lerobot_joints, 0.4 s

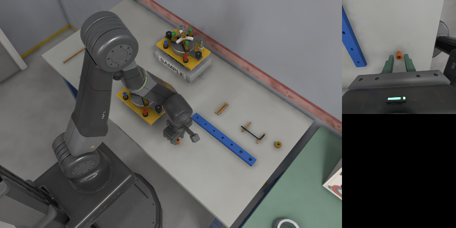R joints 14 35 114 0 31 76, 381 -146 41, 0 0 -100, -100 -1 0, 30. Torso joints 487. Base. Camera 34 -464 1068, 35 35 -87, 69 -72 -1
{"j1.pos": 13.9, "j2.pos": 34.7, "j3.pos": 114.4, "j4.pos": 0.1, "j5.pos": 30.9, "j6.pos": 75.7, "grip.pos": 27, "t1.pos": 487.1, "forward.pos": 0.0, "left.pos": 0.0, "turn_left.pos": 0.0}

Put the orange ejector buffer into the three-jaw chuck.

{"j1.pos": 14.1, "j2.pos": 35.5, "j3.pos": 114.4, "j4.pos": 0.6, "j5.pos": 30.0, "j6.pos": 75.1, "grip.pos": 0, "t1.pos": 487.1, "forward.pos": 0.2, "left.pos": 0.0, "turn_left.pos": 0.0}
